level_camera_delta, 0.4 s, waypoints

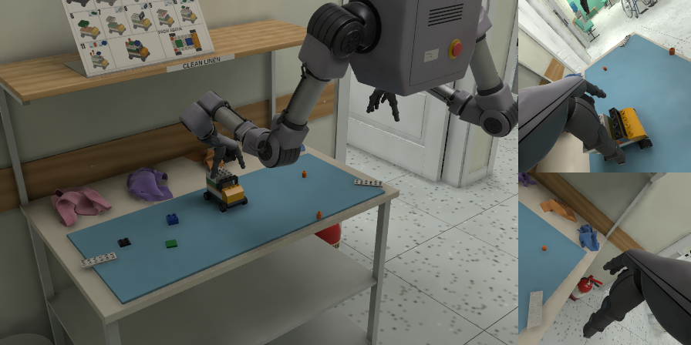R 416 697 1847, 0 100 0, -61 0 80, 96, tips 15 -12 123, 26 105 124, 5 106 125, -16 106 122, -40 102 103. L -112 799 1632, 0 100 -1, -73 -1 -69, 70, tips 15 11 123, 26 -104 125, 5 -44 74, -11 -40 66, -27 -38 59. Base. Camera 935, -1 44 90, 100 1 0

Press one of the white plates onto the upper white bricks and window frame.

R500500500 L506494495500496500489t500490501i499507501m500500500r500500500l500500500 B500500500
